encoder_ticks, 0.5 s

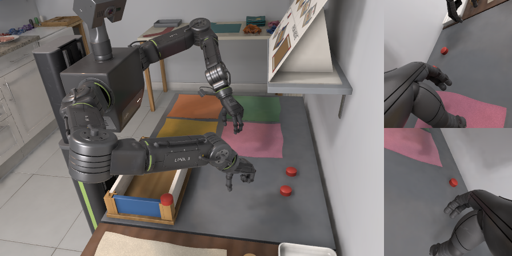R joints 105 60 -119 105 96 -36 -4, 528 -217 90, -1 0 -100, 70 71 -1, 54, tips 12 6 105, 20 73 105, 5 72 105, -8 34 55, -18 33 50. L joints 107 43 -116 120 66 -41 46, 474 67 111, -1 0 -100, -73 69 0, 55, tips 12 -6 105, 20 -73 106, 5 -73 105, -9 -34 55, -18 -33 50. Torso joints 644. Base. Camera 581 -908 713, -22 82 -52, 97 21 -7
3241,2727,690,3242,3143,1643,2000,54,12,6,105,20,73,105,5,72,105,-8,34,55,-18,33,50,3261,2538,723,3415,2801,1577,2575,55,12,-6,105,20,-73,106,5,-73,105,-9,-34,55,-18,-33,50,644,0,0,2048

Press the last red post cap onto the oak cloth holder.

3164,2512,704,2999,3169,1695,2055,54,12,6,105,20,73,105,5,73,105,-8,34,55,-17,32,50,3227,2482,718,3234,2796,1573,2634,54,12,-6,105,20,-73,106,5,-73,105,-9,-34,55,-18,-33,49,644,0,0,2048
